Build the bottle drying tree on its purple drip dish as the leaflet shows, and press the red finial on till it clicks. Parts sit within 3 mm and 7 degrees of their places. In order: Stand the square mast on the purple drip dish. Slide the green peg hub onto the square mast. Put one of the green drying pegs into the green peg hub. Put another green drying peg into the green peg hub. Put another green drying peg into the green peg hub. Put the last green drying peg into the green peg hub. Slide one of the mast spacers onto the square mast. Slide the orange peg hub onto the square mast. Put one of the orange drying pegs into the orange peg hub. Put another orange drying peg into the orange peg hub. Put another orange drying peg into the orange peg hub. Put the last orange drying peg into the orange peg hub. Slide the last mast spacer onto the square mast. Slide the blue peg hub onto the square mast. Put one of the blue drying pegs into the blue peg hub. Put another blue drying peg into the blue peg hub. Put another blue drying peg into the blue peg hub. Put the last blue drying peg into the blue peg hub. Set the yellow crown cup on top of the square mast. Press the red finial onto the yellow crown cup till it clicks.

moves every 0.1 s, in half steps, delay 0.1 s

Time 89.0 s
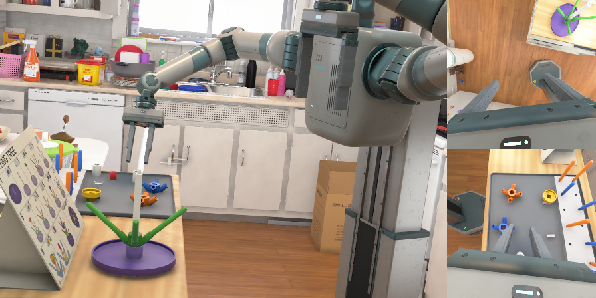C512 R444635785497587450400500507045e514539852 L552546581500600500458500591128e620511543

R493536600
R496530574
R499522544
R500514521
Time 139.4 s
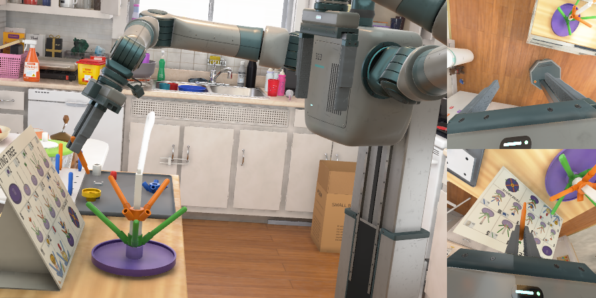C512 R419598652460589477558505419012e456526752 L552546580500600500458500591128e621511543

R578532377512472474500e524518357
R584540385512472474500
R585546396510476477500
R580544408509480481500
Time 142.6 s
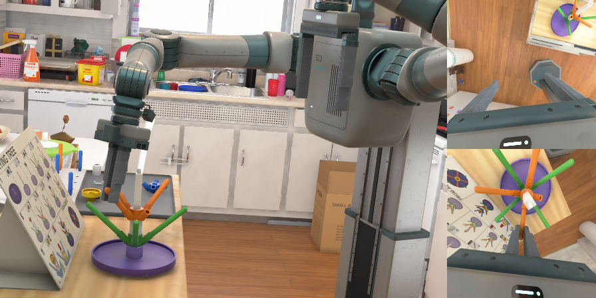C512 R448617620489598482577497437012e463538717 L552546581500600500458500591128e620511543

hold
hold
R502498504500500500516
hold
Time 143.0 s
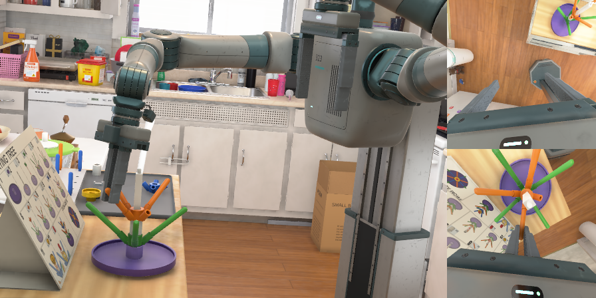C512 R448617620489598482577497437012e463538717 L552546580500600500458500591128e620511543

hold
hold
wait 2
R505474507
R506454511
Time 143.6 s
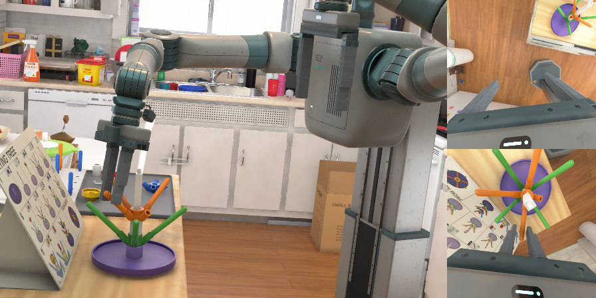C512 R448617621489598482577497437028e463538717 L552546580500600500458500591128e620511543

R507444514
R504452517
R495464536
R484470558500500500504e485480548
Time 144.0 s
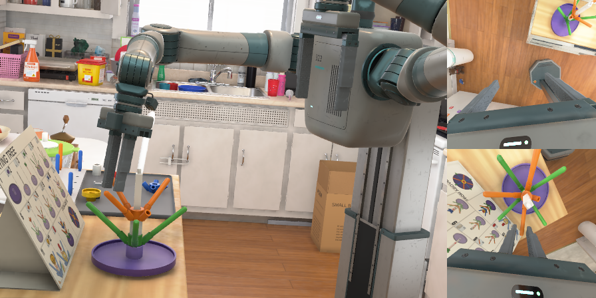C512 R449609622489598482577497437028e462535719 L552546581500600500458500591128e620511543

R469474593e476480585
R460476619e473484610
R455478636e476484622
R453480642
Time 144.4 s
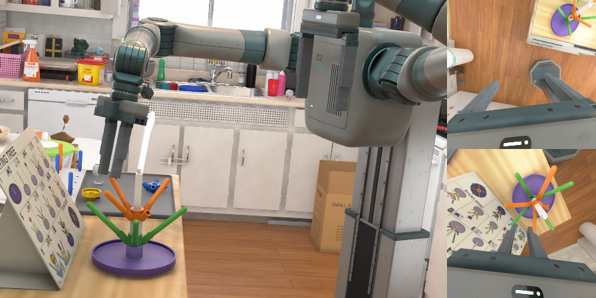C512 R442605640489598482577497436032e457530737 L552546580500600500458500591128e620511543

R453484642500502500500
R451486641500506503500
R450494642498514509500
R447498642498524514500e507496626
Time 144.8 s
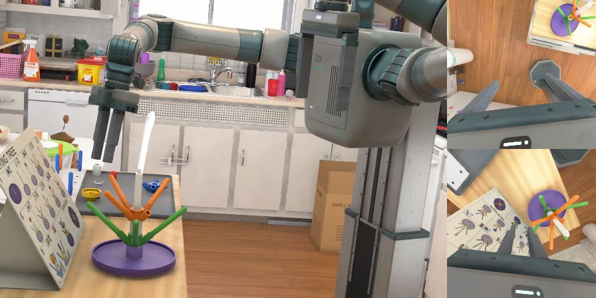C512 R434603662486597481575498434032e456529759 L552546580500600500458500591128e621511543

R447504645496532520500e514496627
R447506645496536523500
R447512645495540524500
R447516645495540524500
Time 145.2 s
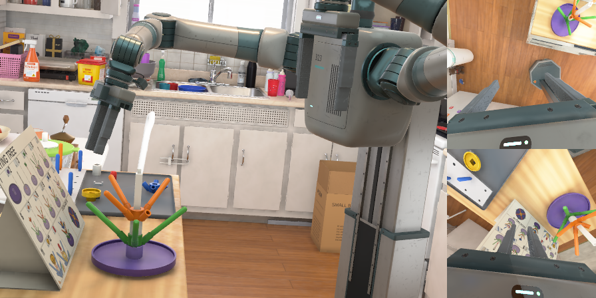C512 R426604683473595482564504423032e457529776 L552546581500600500458500591128e621511543

R449520644493540526500
R450524645495540527500
R453526645495540527500
R455526646496540526500e543524591
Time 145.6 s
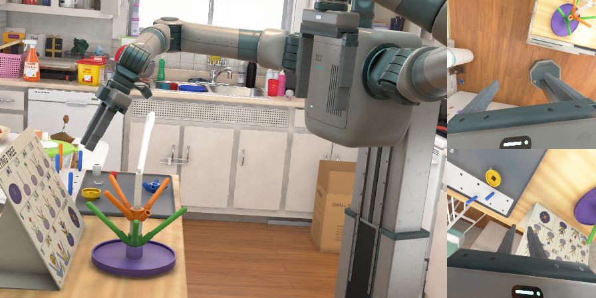C512 R417607706456589487543508410032e463532795 L552546581500600500458500591128e621511543

R456524645493540526500e547522586
R457524646493540526500
R459526647495540527500
R460524649495540527500
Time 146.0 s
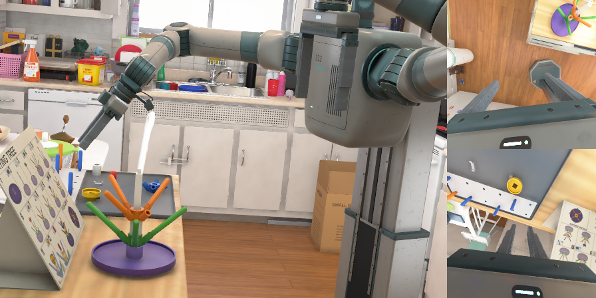C512 R409612730442581496520509403032e471537811 L552546581500600500458500591128e620511543

R462524650496540526500
R462524650495540527500
R465522650495540527500
R466524651495540527500
